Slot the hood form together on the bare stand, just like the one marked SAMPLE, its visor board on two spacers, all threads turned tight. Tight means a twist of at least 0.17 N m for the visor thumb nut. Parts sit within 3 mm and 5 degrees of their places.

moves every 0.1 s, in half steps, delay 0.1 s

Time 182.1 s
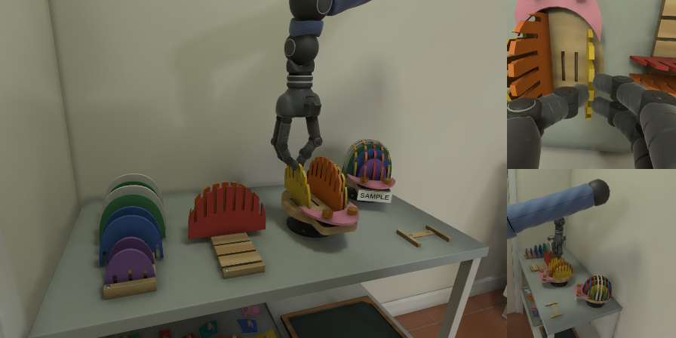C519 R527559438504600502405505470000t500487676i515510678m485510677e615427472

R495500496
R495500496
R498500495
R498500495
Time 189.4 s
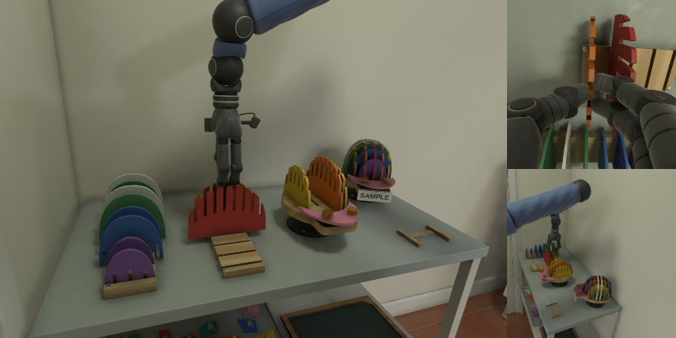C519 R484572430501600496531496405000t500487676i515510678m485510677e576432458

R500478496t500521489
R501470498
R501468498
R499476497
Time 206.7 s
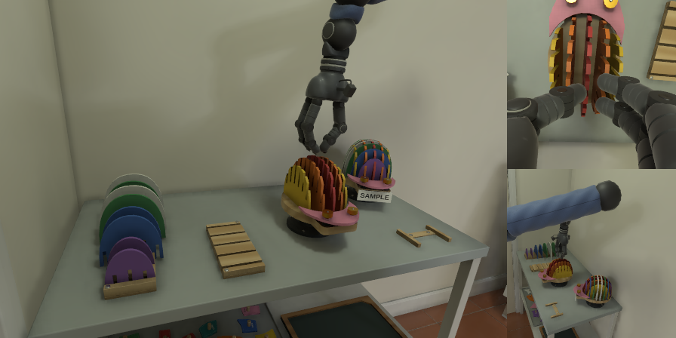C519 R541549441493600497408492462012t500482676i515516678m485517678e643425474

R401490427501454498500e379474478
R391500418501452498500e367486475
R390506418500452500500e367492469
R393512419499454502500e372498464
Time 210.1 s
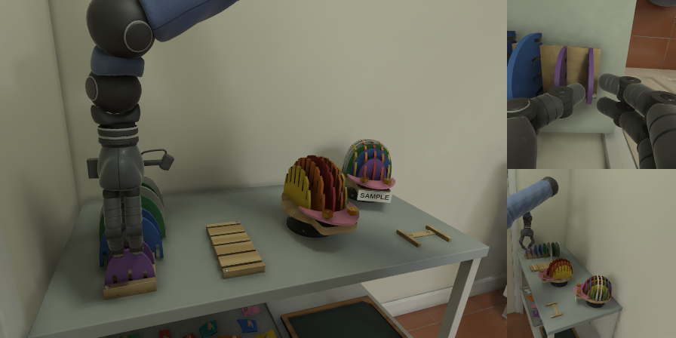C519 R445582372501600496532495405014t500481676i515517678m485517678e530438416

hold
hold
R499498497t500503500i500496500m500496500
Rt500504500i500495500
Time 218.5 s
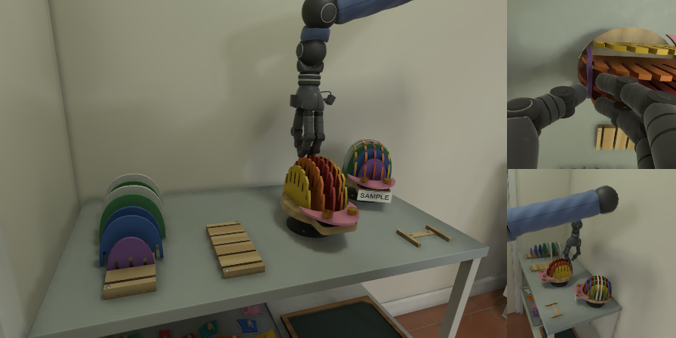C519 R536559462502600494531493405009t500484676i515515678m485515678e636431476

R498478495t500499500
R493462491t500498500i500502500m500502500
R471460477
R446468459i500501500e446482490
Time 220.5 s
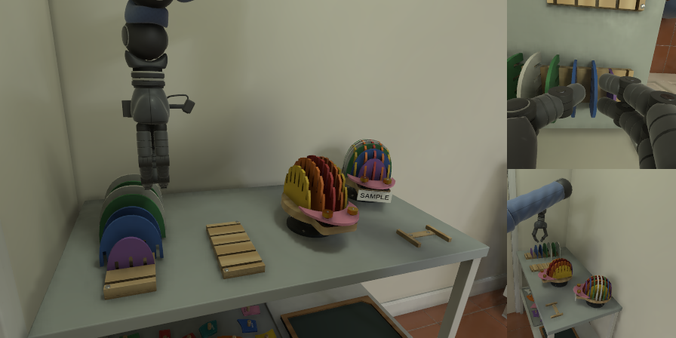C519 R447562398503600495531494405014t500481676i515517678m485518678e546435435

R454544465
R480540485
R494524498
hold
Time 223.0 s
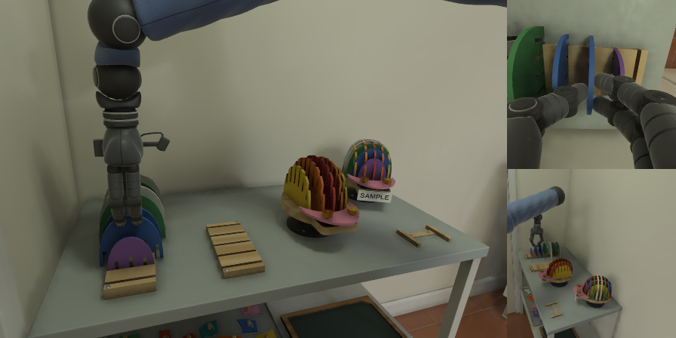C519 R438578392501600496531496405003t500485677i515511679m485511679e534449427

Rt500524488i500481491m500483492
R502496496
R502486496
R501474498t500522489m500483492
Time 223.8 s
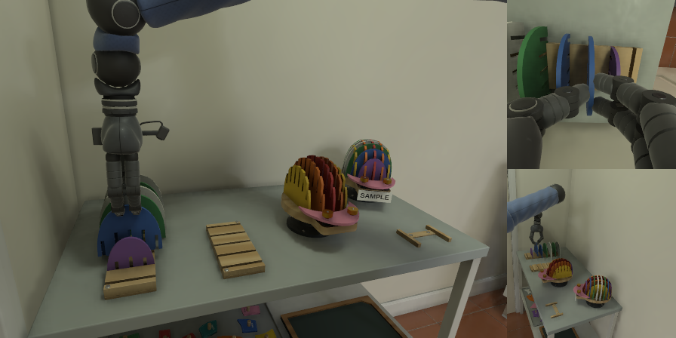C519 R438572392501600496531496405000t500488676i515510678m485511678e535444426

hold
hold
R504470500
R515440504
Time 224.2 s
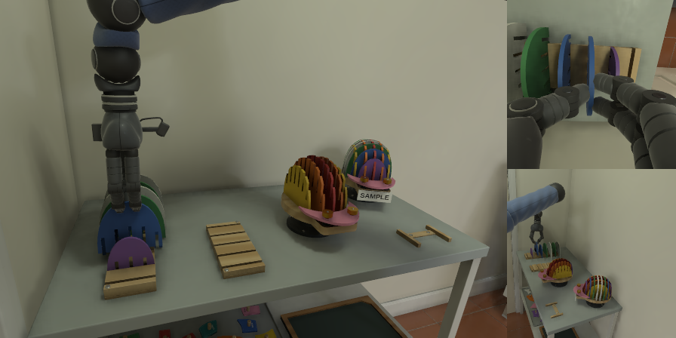C519 R438571392501600496531496405000t500488676i515510678m485511678e535444426

R541418522
R565414537
R584416552e578440556
R595428558e588446560
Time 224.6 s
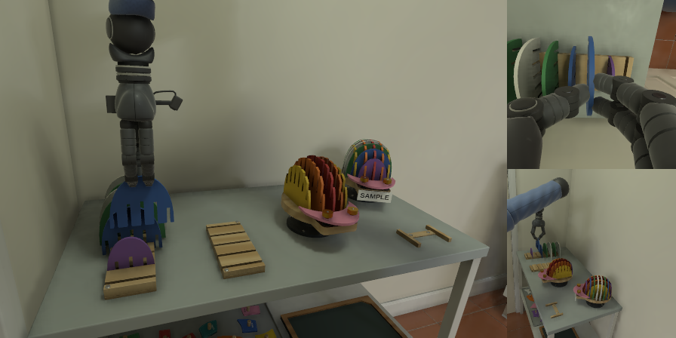C519 R446556397501600496531496405000t500488676i515510678m485511678e545433433

R601438563499500497500e595456563
R606446563e598462560
R608450564e602468557
R608454564e603474553
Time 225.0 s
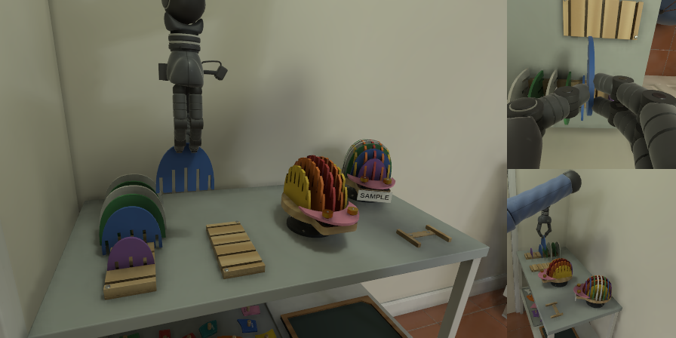C519 R467542411500600496531496405000t500488676i515510678m485511678e567422447

R610460567e607478550
R610464567e609480545
R610466567e613486542
R611470565e612490538
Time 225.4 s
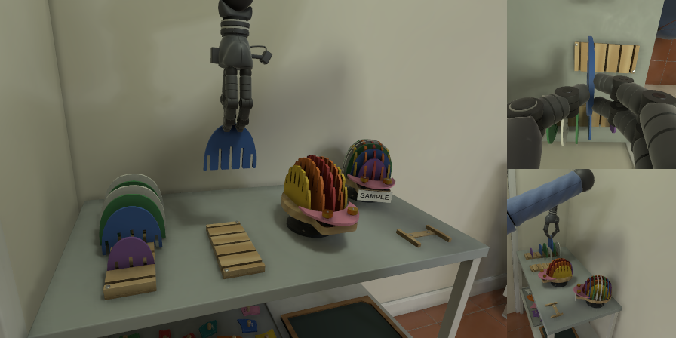C519 R490534426500600496531496405000t500488676i515510678m485511678e591416458

R612474568e614494534
R614478569e615500530
R614482569e615506526
R610488567499500497500e613508520
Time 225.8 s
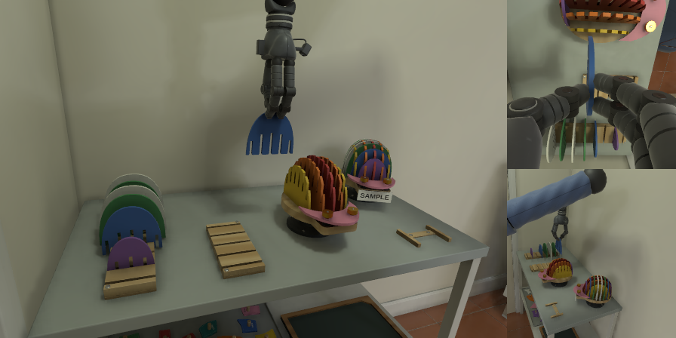C519 R517528443500600496531496405000t500488676i515510678m485511678e624414467

R598498560e598514516
R579508545e575518513
R549520528
R523526512
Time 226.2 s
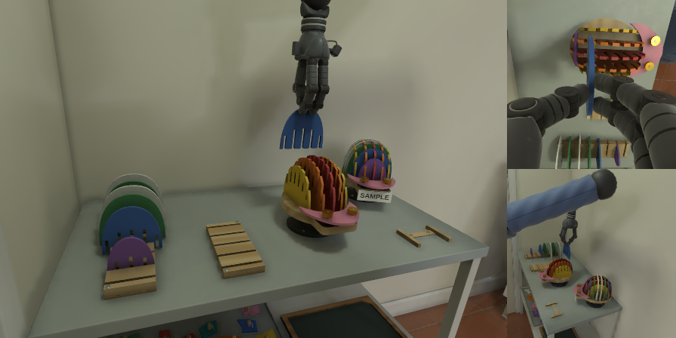C519 R535528454501600495531495405000t500488676i515510678m485511678e640416470

R506518502
hold
hold
hold
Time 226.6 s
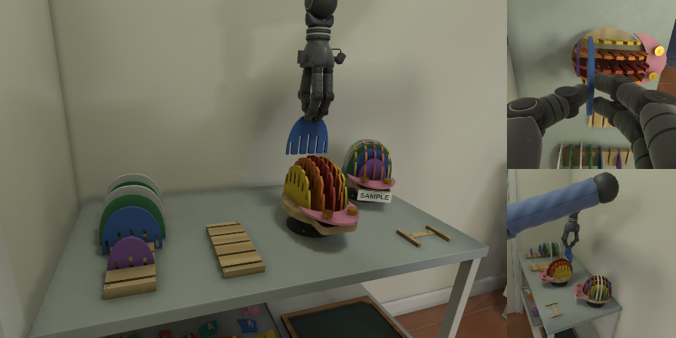C519 R538532456502600495531495405000t500488676i515510678m485511678e642419471

hold
hold
R500496496
hold
hold
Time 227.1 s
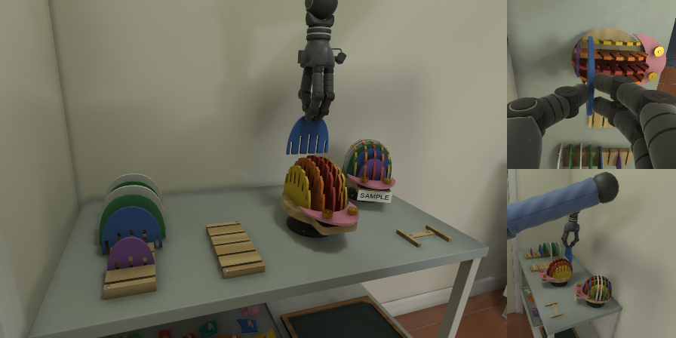C519 R538532456502600495531495405000t500488676i515510678m485511678e642418471

R502498496
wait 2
R501502498500502500500
R501512498
R501530498
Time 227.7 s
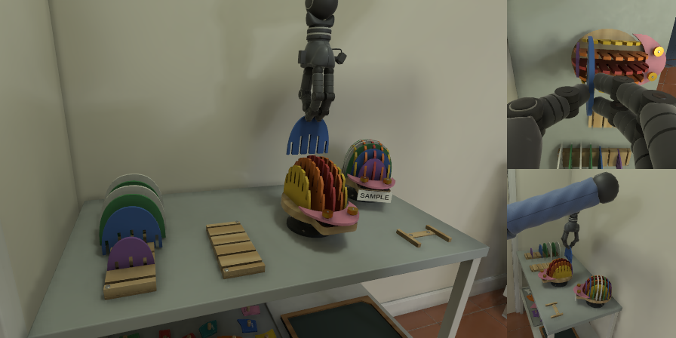C519 R538532456502600495531495405000t500488676i515510678m485511678e642419471

R499544497
R499550497500500500500
R501548498e492524509
R501538498
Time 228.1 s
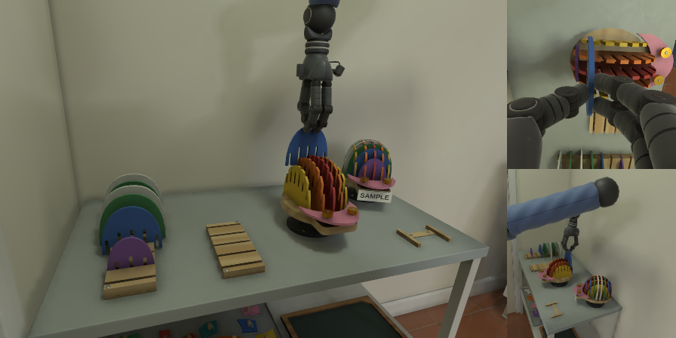C519 R538541456502600495530494405000t500488676i515510678m485511678e640424473

R500526496
R502522496
R502526496
R501530498
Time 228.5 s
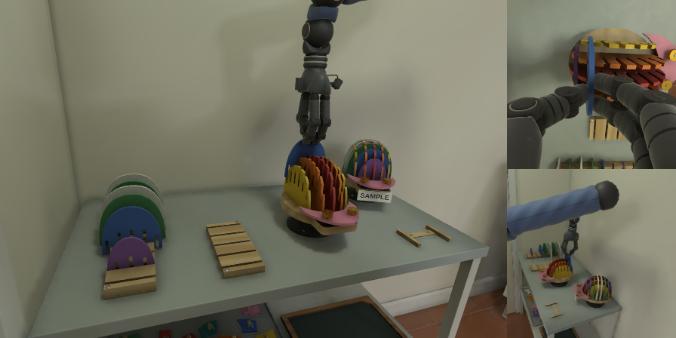C519 R538549456502600495530494405000t500488676i515510678m485511678e639427474

R499530497
R499522497
R500512496t500516492i500486494m500487494
R502504496t500506498i500495498m500495498
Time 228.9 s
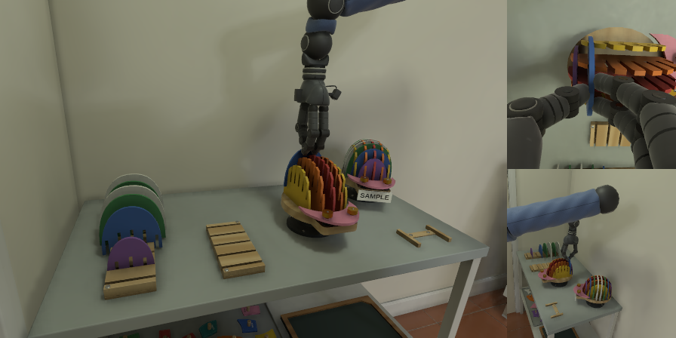C519 R538555456502600495530494405000t500488676i515510678m485511678e637431476

R502502496t500499500i500501500m500501500
R501498498t500498500i500502500m500502500
Rt500497500i500503500m500503500
R499494497t500497500i500504500m500504500
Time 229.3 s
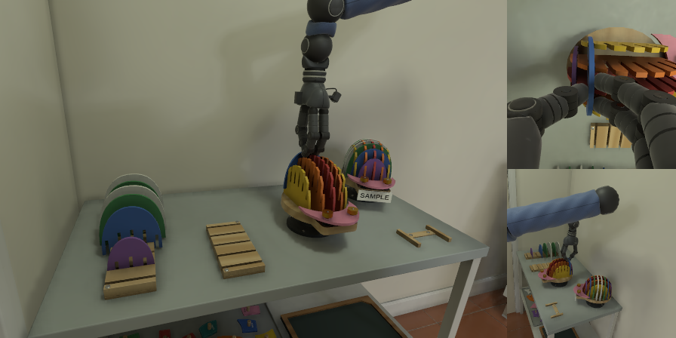C519 R538556456502600495530494405004t500486677i515512679m485512678e637431476

hold
Ri500503500m500502500
hold
Rt500499500
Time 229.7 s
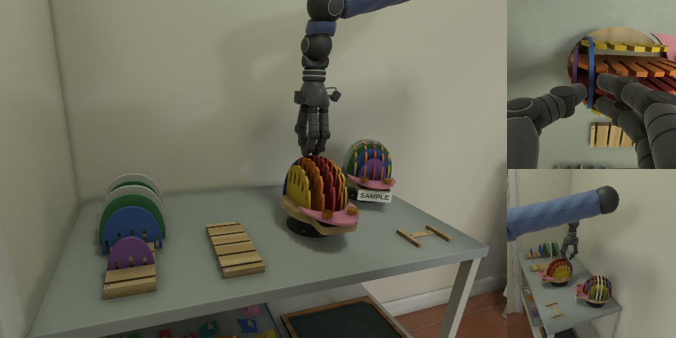C519 R538556456502600495530494405010t500483677i515516679m485516678e637431476

R502494496
R500474496e502490496
R492454492t500499500i500501500m500502500e499476491
R469448482e474474489
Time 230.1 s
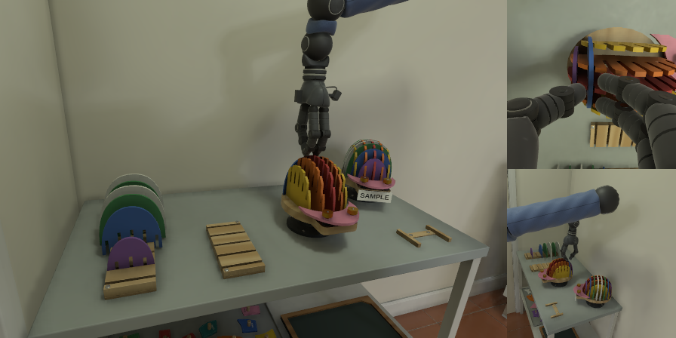C519 R538554456502600495530494405012t500482677i515517679m485516678e638430476

R440454472m500501500e445476487
R410468461e411480484
R390480452e391488479
R381490447e382494475
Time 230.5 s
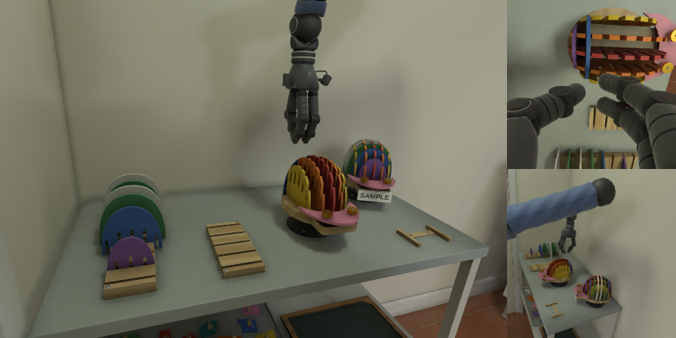C519 R526545451502600495530495405013t500481677i515517679m485518678e626424472

R383496447e383502473
R383502447e385508470
R383508447e384514465
R381510449e385518459
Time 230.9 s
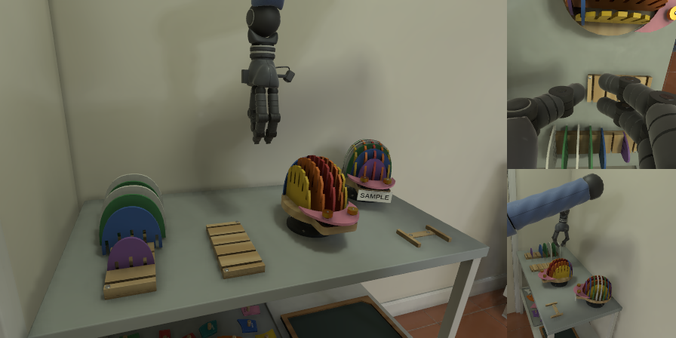C519 R501545441503600495530494405014t500481677i515517679m485518678e600422465

R382512449501498503500e388522456
R383518447e388528452
R385520448e390530446
R383524447e391534440
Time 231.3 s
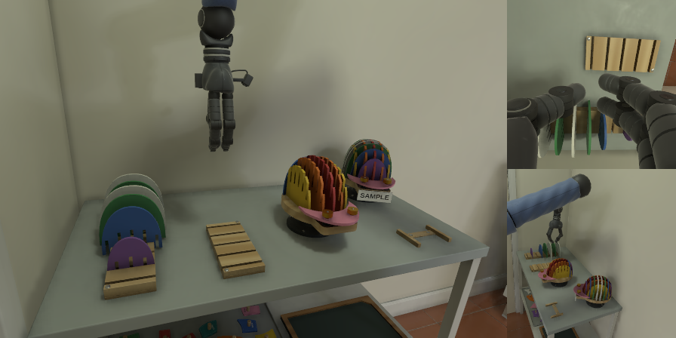C519 R475548430503600495531494405014t500481677i515517679m485518678e575426455

R382526449e393538434
R386530451e397544432
R390536452e399548426
R401544457
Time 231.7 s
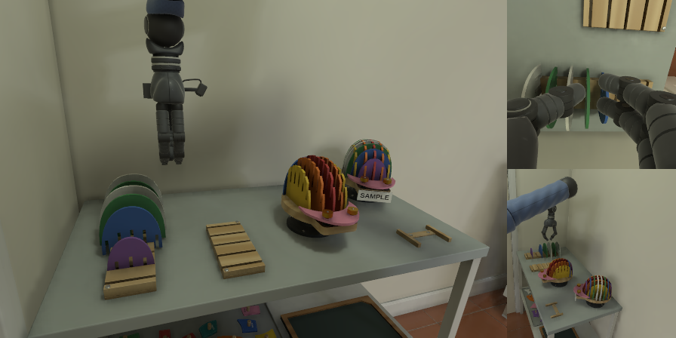C519 R450555419503600494531494405014t500481677i515517679m485518678e552433440

R417548464503500503500
R450548479
R478540490
R496524498
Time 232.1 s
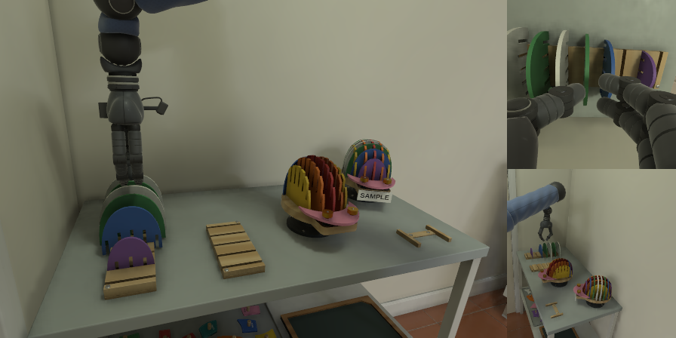C519 R432565411503600495531494405014t500481677i515517679m485518678e536443427

hold
hold
hold
R500508500
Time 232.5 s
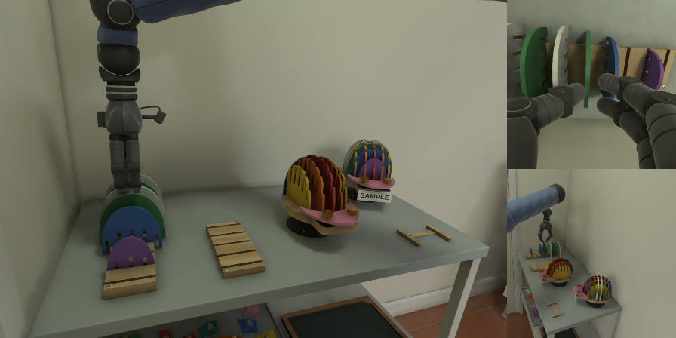C519 R432568411502600495531495405014t500481677i515517679m485518678e535445427

R499518502
R499524502
R499524502
R501520498
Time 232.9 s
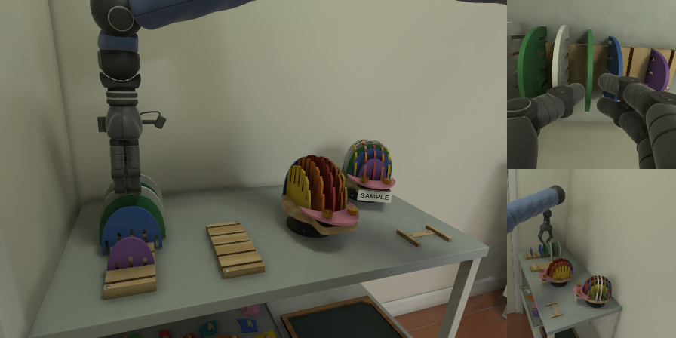C519 R431572412501600495531495405014t500481677i515517679m485518678e535448427

R502512496
R502504496
R501500498
Rt500505500i500495500m500496500
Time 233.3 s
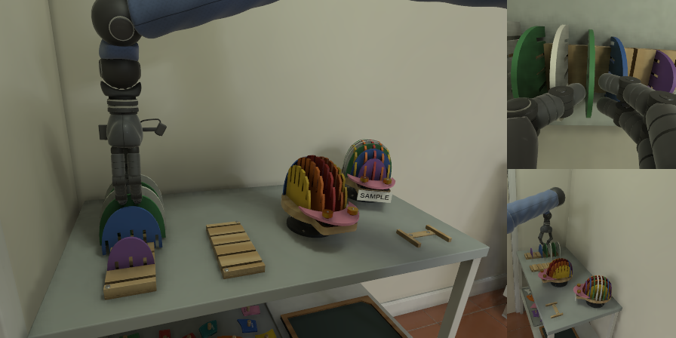C519 R431575412501600495531495405014t500481677i515517679m485518678e534450427

Ri500494500m500495500
Rt500506500i500494500m500495500
Rt500506500i500494500m500495500
R502496496t500501500i500498499m500495500
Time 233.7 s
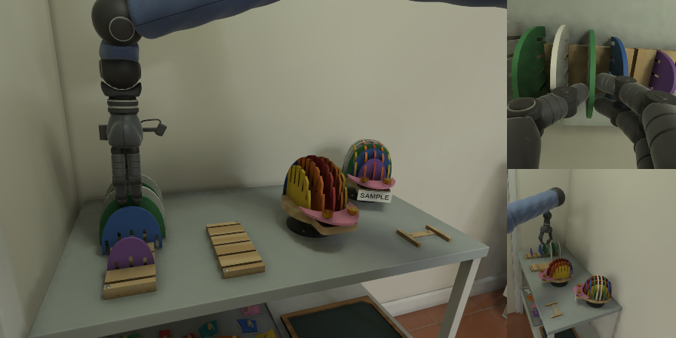C519 R431575412501600495531495405005t500486677i515513679m485513678e534450427

R502486496t500504498i500495498m500497499
R501474498t500513494i500489495m500491496
R501464498t500522489i500483493m500486493
R502460496t500524488i500482492m500483492
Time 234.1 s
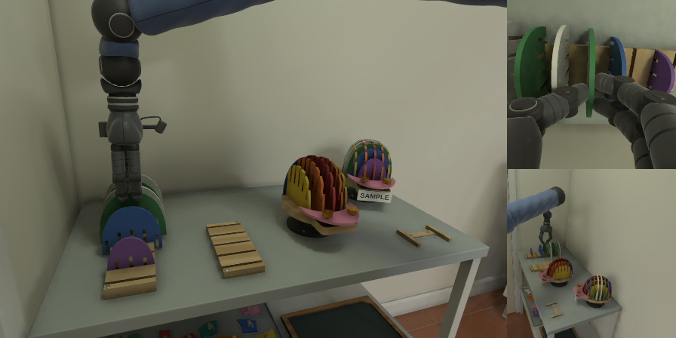C519 R431573412501600495531495405002t500487677i515511678m485511678e535449427

R502472496i500481492
Rm500483492
R499498497
hold
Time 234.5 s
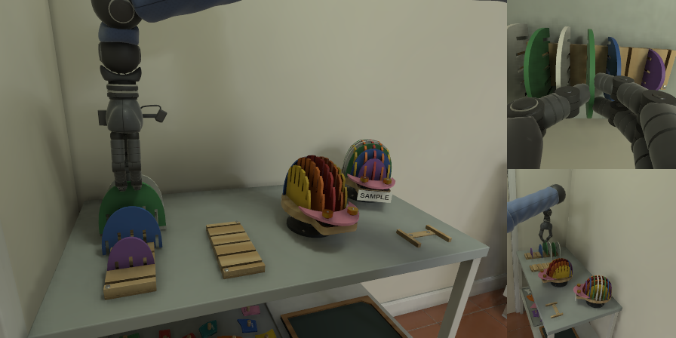C519 R432568412501600495531495405000t500488676i515510678m485511678e536446427

R502494496
R509472499e503482497
R520446504
R546424513
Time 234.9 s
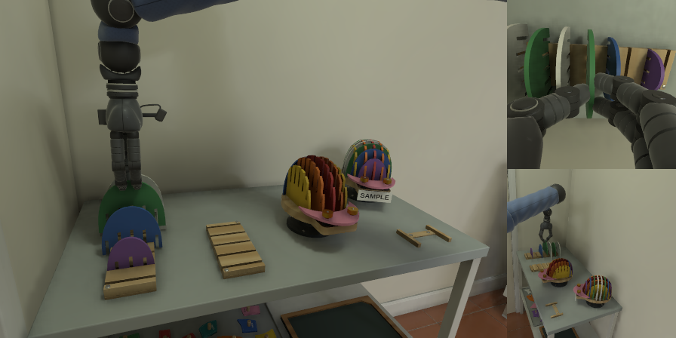C519 R432566412502600495531495405000t500488676i515510678m485511678e536444427

R576420522
R595422532
R605430534
R610436537e595452558
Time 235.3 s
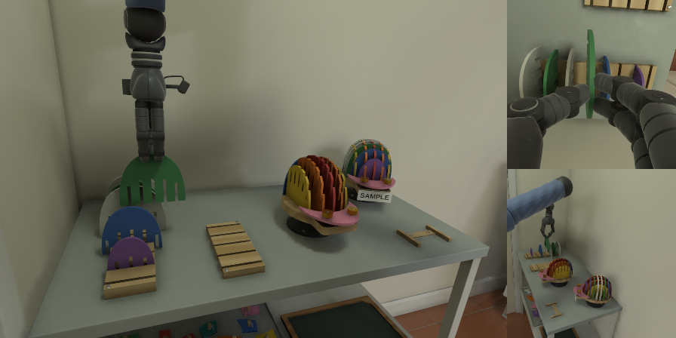C519 R446550417500600496531496405000t500488676i515510678m485511678e551431438

R613442536e598456555
R613446536e602462552
R615448536e605468550
R617452537497502497500e607474546
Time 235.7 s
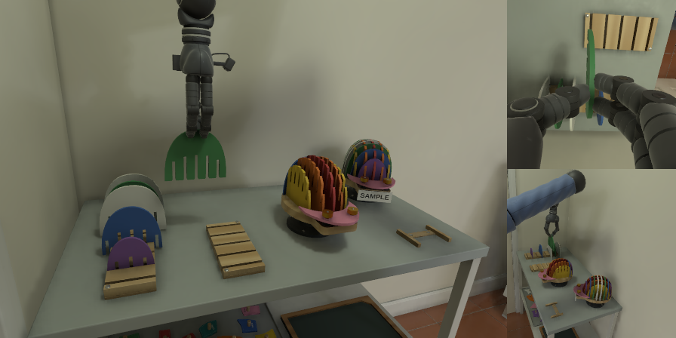C519 R470538426500600496531496405000t500488676i515510678m485511678e574420451

R618454540e610476543
R618458540e612480538
R619462538e614486534
R620464539e615490530
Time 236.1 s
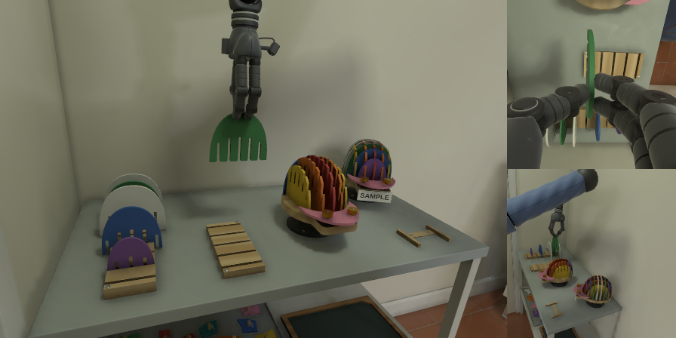C519 R495528435500600495530495405000t500488676i515510678m485511678e599414461

R622468540e620492525
R624476540e619502523
R620482539e618504518
R603492534499500497500e597490503
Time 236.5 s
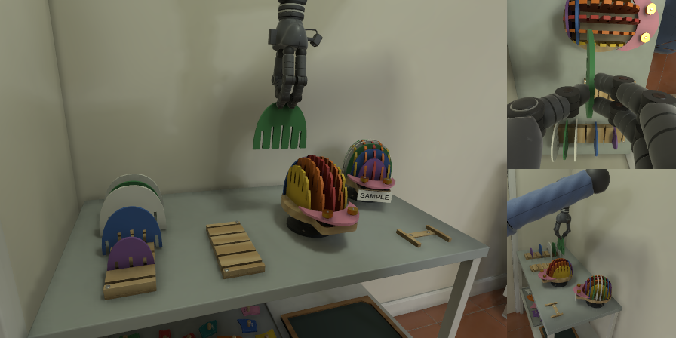C519 R521522444500600495530495405000t500488676i515510678m485511678e626413467

R582508527e576488496
R550522515e545502502
R524528506499500497500
R506520501
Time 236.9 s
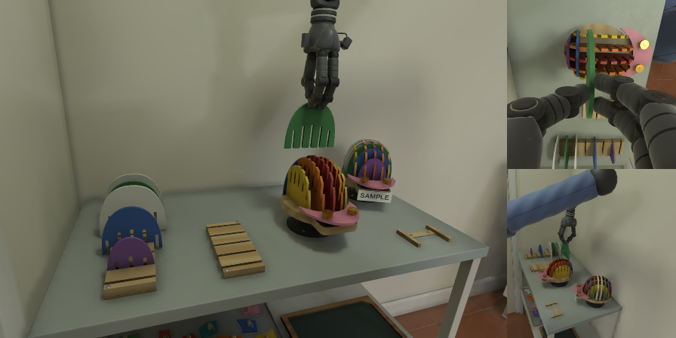C519 R539524450500600494530494405000t500488676i515510678m485511678e644411467

hold
hold
hold
hold
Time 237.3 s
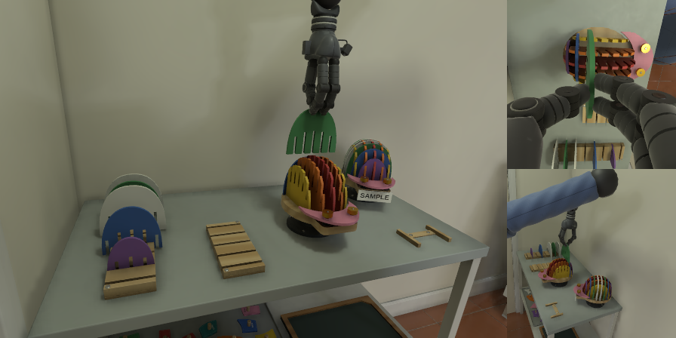C519 R539527451502600494530493405000t500488676i515510678m485511678e644413468

R501496498
R502498501
R500504500
R501512498
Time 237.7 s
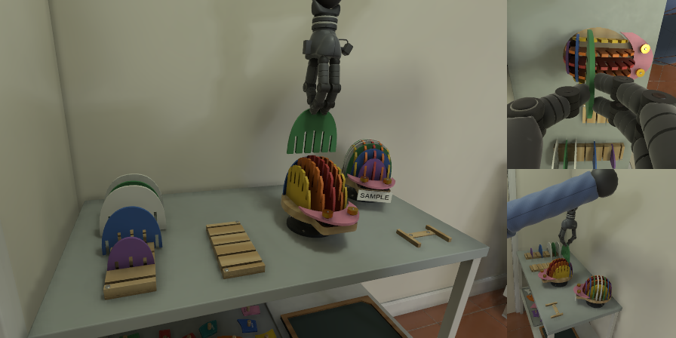C519 R540526451501600494530494405000t500488676i515510678m485511678e644413468

R500530496
R500546496
R499554497
R501552498e490528513
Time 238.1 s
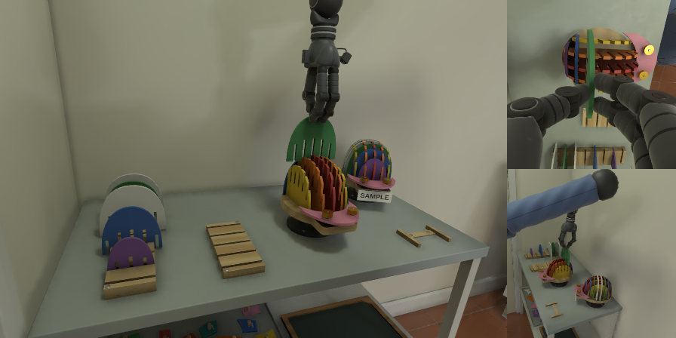C519 R540533451502600494530493405000t500488676i515510678m485511678e642416470

R502540496e494520508
R502528496e497518507
R502524496e497518507
R501524498
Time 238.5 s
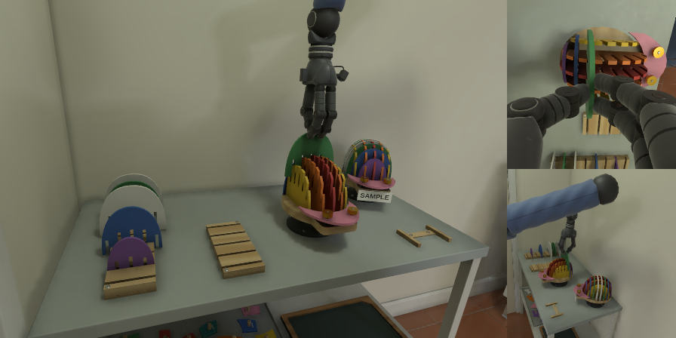C519 R540544451502600494530493405000t500488676i515510678m485511678e640421472

R499528497
R499530497
R499528497
R501520498500500500500t500517492i500486494m500487494
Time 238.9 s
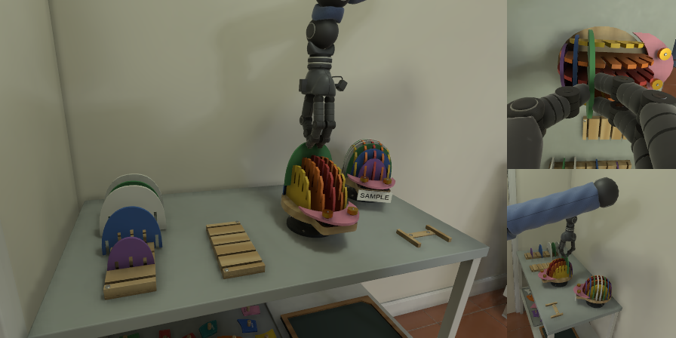C519 R540550451502600493530493405000t500488676i515510678m485511678e639424473

R502512496t500506497i500495498m500495498
Rt500499500i500501500m500501500
Rt500498500i500502500m500502500
R499494497t500497500i500503500m500503500
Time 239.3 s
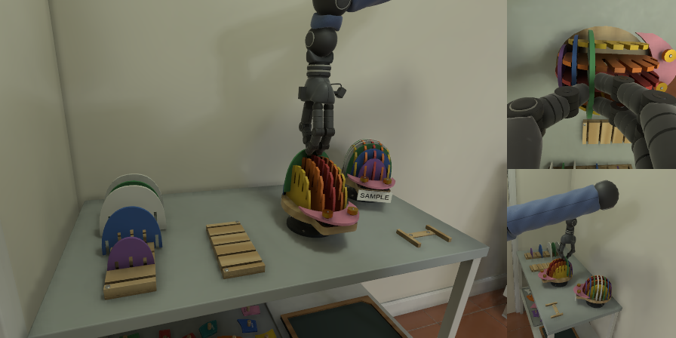C519 R540553451502600493530493405002t500487677i515511679m485512678e638426474

Rt500496500i500504500m500504500
Ri500504500m500504500
Rm500502500
Ri500501499
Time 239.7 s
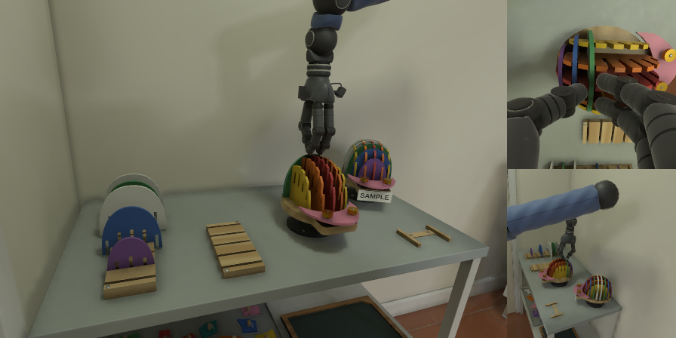C519 R540553451502600493530493405010t500483677i515515679m485516678e638426474

hold
R502492496
R500476496
R492460494t500499500i500501500m500501500e499478491
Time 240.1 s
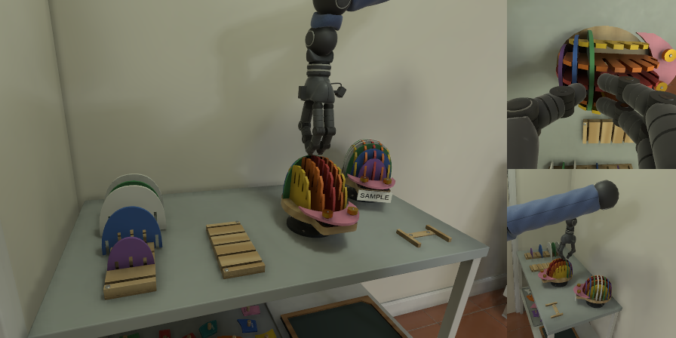C519 R540552451502600493530493405012t500482677i515516678m485517678e638426474

R466460488
R436468481
R405480472
R385488468e389492480
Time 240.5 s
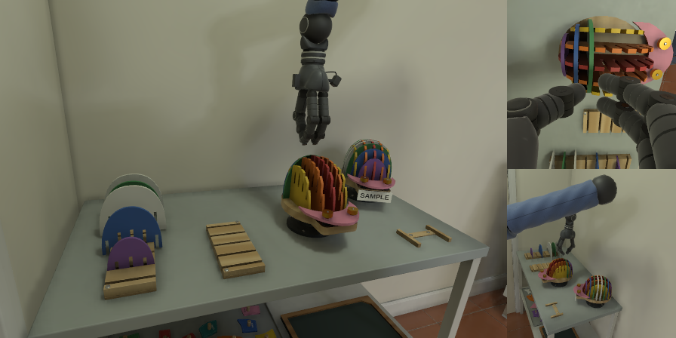C519 R533545449502600493530493405013t500482677i515517678m485517678e632421472

R376494464502500501500e380494475
R378496465e382500471
R378500465e383508469
R376504464e382514465
